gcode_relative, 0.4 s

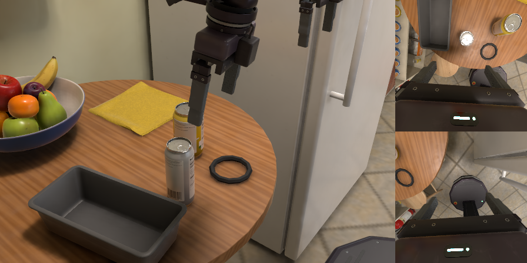R 369 69 229, 0 0 -100, 0 -100 0, 110. L 346 478 244, 14 7 -99, 20 -98 -4, 110. Camera 0 948 563, 53 -65 -54, -78 -62 -1

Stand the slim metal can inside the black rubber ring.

T1 G91 G1 X0.0 Y-0.1 Z0.0
T2 G91 G1 X22.5 Y14.0 Z-38.8 A1.3 B-8.2 C14.4 S110.0
